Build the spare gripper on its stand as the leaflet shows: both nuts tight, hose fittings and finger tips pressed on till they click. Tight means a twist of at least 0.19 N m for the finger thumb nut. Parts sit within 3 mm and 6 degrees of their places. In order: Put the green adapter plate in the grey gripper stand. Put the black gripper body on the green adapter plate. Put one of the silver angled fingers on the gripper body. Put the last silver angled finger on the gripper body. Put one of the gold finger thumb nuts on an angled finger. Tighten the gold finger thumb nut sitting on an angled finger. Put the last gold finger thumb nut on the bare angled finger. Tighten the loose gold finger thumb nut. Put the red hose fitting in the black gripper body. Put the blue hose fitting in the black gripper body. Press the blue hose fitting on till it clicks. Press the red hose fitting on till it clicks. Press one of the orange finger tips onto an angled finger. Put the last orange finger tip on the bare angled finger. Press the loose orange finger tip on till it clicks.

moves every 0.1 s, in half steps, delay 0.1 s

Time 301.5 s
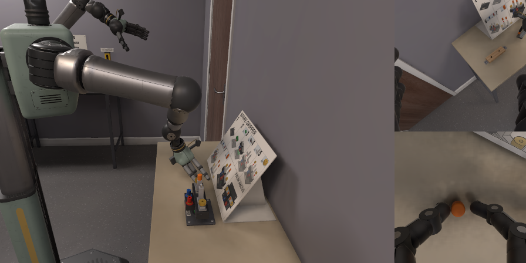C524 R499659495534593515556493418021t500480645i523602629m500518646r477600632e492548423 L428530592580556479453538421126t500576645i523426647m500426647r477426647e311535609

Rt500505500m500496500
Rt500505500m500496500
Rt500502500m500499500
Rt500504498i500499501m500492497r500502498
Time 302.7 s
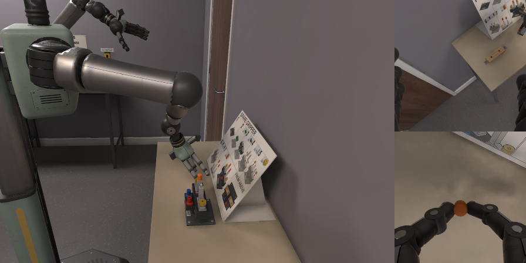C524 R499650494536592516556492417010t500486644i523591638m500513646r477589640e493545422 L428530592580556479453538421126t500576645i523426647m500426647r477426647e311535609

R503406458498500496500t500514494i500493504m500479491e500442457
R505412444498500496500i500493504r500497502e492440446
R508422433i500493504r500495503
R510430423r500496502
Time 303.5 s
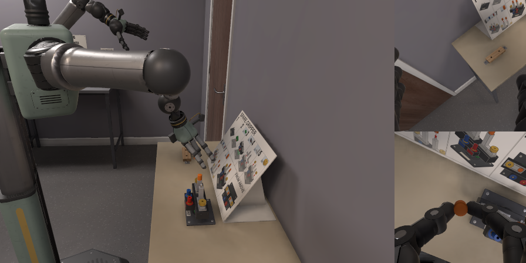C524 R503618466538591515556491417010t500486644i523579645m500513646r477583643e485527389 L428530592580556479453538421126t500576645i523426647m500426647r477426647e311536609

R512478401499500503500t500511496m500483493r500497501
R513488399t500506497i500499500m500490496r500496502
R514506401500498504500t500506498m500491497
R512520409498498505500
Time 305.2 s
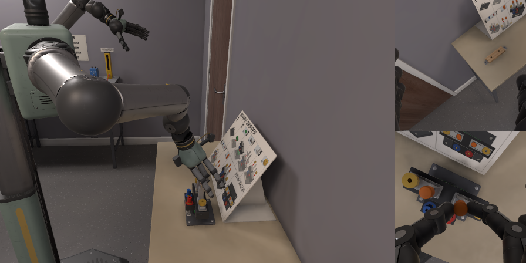C524 R508622433534593515557493418011t500485645i523578645m500514646r477577645e457534356 L428530592580556479453538421126t500576645i523426647m500426647r477426647e311535609

hold
R498500501
R496500502499500503500
R496502502
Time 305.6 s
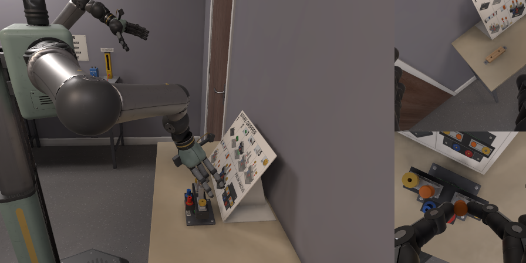C524 R508622433534593515557493418011t500485645i523578645m500514646r477577645e457534356 L428530592580556479453538421126t500576645i523426647m500426647r477426647e311535609

R497504499500500500500
R496506497
R497506499
R499508498
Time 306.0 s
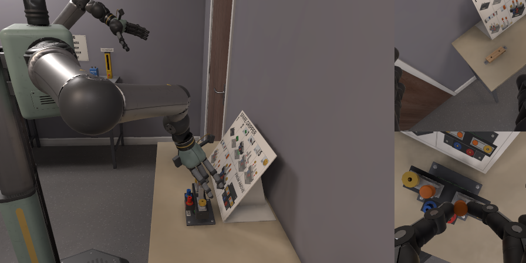C524 R507623433533593515557493418011t500485645i523578645m500514646r477577645e457534357 L428530592580556479453538421126t500576645i523426647m500426647r477426647e311535609

R499508498
R497504499
hold
hold
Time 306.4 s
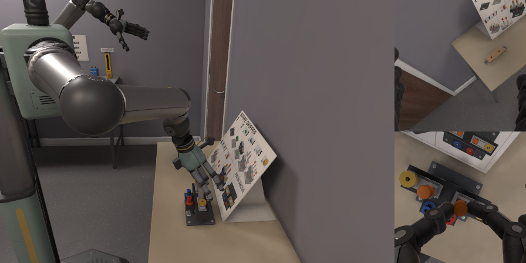C524 R508625433533593515557493418011t500485645i523578645m500514646r477577645e458534357 L428530592580556479453538421126t500576645i523426647m500426647r477426647e311535609

hold
hold
R500504500t500511496i500502499m500484493r500503499
R500508500t500516492m500475487
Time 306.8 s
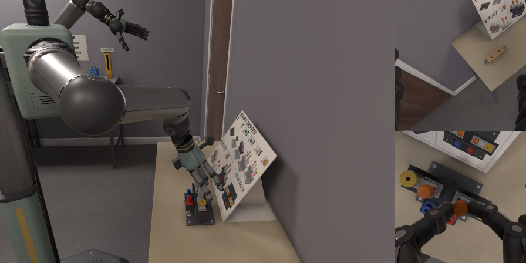C524 R507625433533593515557493418011t500485645i523578645m500514646r477577645e457534357 L428530592580556479453538421126t500576645i523426647m500426647r477426647e311535609

R497512499t500517492m500474486r500501499
R497514499t500517492i500499500m500474487r500499500
R496516497t500518492m500471485
R498520496t500521489m500466480
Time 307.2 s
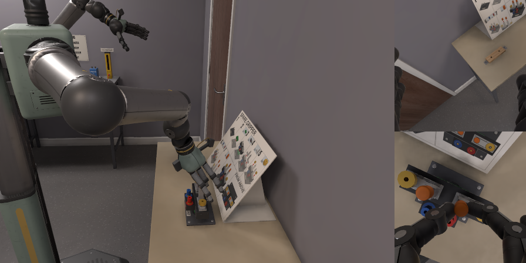C524 R508627433533593515557493418009t500487644i523579644m500514646r477579644e458535357 L428530592580556479453538421126t500576645i523426647m500426647r477426647e311535609

Rt500524487m500462476
Rt500527485m500458472r500499501
R503502501t500529483m500455467
R503496501t500532480m500452462
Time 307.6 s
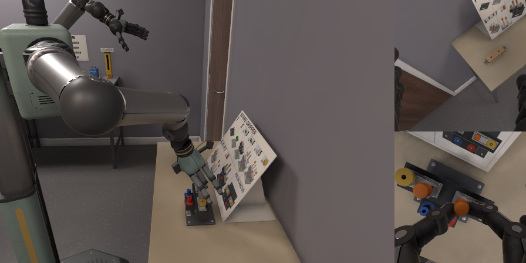C524 R507628433533593515557493418007t500488643i523578645m500513645r477578644e458535357 L428530592580556479453539421126t500576645i523426647m500426647r477426647e312535609

R503492501
R503488501
hold
hold
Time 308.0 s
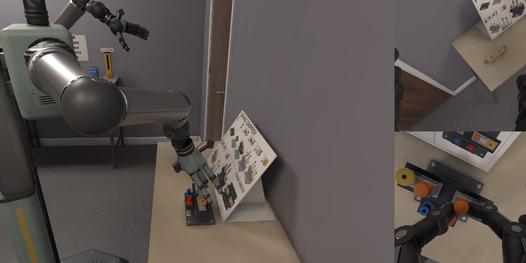C524 R507627433532593515557493418006t500488643i523578645m500512645r477578645e458535357 L429530592580556479453538421126t500576645i523426647m500426647r477426647e312535609

hold
hold
Rt500525486m500461474
R501496502t500509496m500485494
R500494500t500499500m500499500
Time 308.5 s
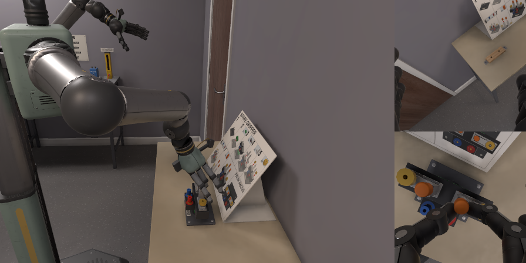C524 R507627433533593515557493418006t500488643i523578645m500512645r477578645e458535357 L428530592580556479453539421126t500576645i523426647m500426647r477426647e311535609

Rm500500499
Rm500500499
Rt500500499
Rt500497500i500502499m500502500r500502499
